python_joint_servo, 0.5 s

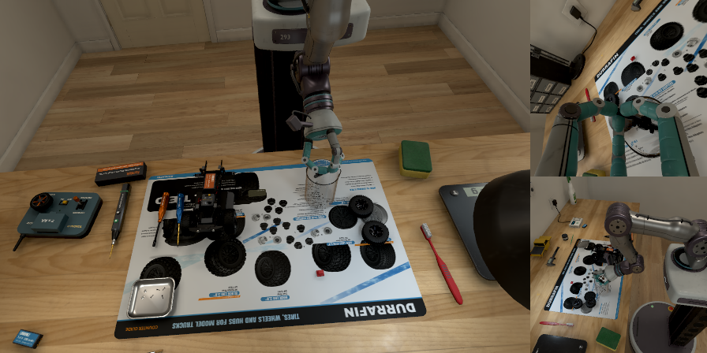R joints -5 71 138 -87 169, 461 36 120, 84 7 -53, -50 -24 -83, 5, tips 0 -9 110, 8 5 110, -8 4 110. Torso joints 686. Camera 840 -84 610, -62 -2 -79, 5 100 -6
arm.servo_j([-0.088, 1.232, 2.412, -1.515, 2.949])
arm.gripper.move(0.005)
arm.move_thumb(0.000, -0.009, 0.110)
arm.move_index(0.008, 0.005, 0.110)
arm.move_middle(-0.008, 0.004, 0.110)
torso.move(0.686)

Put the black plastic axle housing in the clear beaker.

arm.servo_j([-0.088, 1.228, 2.412, -1.511, 2.948])
arm.gripper.move(0.020)
arm.move_thumb(0.000, -0.016, 0.110)
arm.move_index(0.014, 0.008, 0.110)
arm.move_middle(-0.014, 0.008, 0.110)
